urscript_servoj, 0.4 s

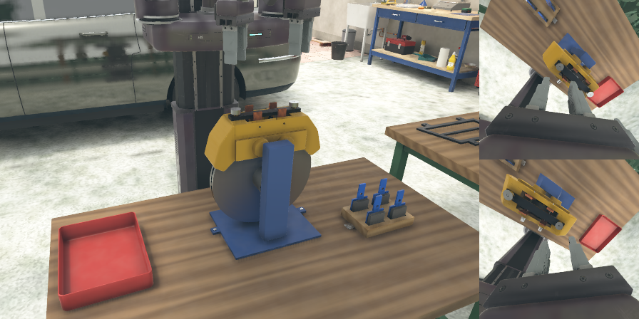R joints -20 13 18 115 0 34 157, 372 -78 1190, 0 0 -100, 68 -73 0, 38. L joints -18 17 8 121 0 34 -130, 372 91 1198, 0 0 -100, 54 -84 0, 38. Torso joints 921. Base. Camera 1196 -398 1377, -82 33 -46, 37 93 1
servoj([-0.3447, 0.2302, 0.3063, 2.0041, -0.0014, 0.5978, 2.7383]) # right
rq_move(151) # right
servoj([-0.3067, 0.2959, 0.1320, 2.1132, -0.0028, 0.5994, -2.2611]) # left
rq_move(153) # left
set_torso([0.921])
set_base([0.000, 0.000, 0.0000])

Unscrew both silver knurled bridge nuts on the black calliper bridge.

servoj([-0.3471, 0.2369, 0.3170, 2.0037, -0.0058, 0.5742, 2.9297]) # right
servoj([-0.3071, 0.3146, 0.1575, 2.1193, 0.0039, 0.5403, -2.4582]) # left
set_base([0.000, 0.000, -0.0001])
